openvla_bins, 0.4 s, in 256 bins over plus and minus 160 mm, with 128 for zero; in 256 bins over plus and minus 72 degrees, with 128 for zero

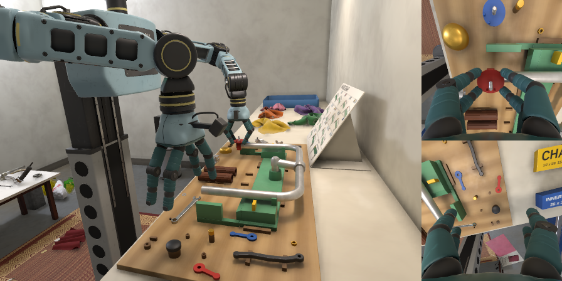R -48 79 476, 5 96 27, -54 25 -80, 112, tips 19 -66 131, 19 66 131, -19 66 131, -19 -66 131. L 113 -2 1023, 7 96 26, 95 2 -31, 30, tips 19 22 130, 19 -25 131, -19 -24 131, -19 22 130. Base. Camera 364, -6 -96 -26

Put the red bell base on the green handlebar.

128 128 128 128 128 128 255 128 128 128 128 128 128 128 128 128 128 128 128 127 128 128 128 128 128 63 128 131 129 128 120 131 128 121 130 128 134 130 128 128 128
